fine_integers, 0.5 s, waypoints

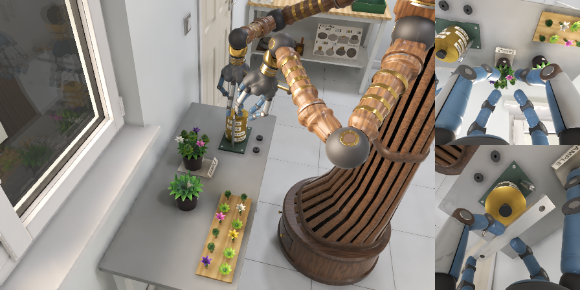R 611 -44 225, 1 0 -100, 98 -19 1, 20, tips 0 -20 161, 130 0 171, 0 20 161, -116 0 177. L 565 210 339, 33 -2 -94, -63 74 -23, 43, tips 0 31 179, 32 0 179, 0 -31 178, -31 0 179. Camera 617 1286 1098, 4 -75 -66, -100 -6 2
61107,-4363,22539,24195,19985,99,2008,0,-1955,16140,12971,2,17062,23,2013,16087,-11583,-4,17667,56522,21038,33898,-10084,26444,-1996,4272,0,3132,17851,3164,8,17854,13,-3100,17840,-3130,44,17859

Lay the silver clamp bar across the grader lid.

59454,-2725,21196,24181,20109,137,606,0,-895,15390,13034,-6,17022,20,448,14995,-11670,-4,17657,56532,21001,33923,-10096,26423,-2046,4279,0,3198,17817,3202,21,17806,13,-3104,17832,-3081,44,17834
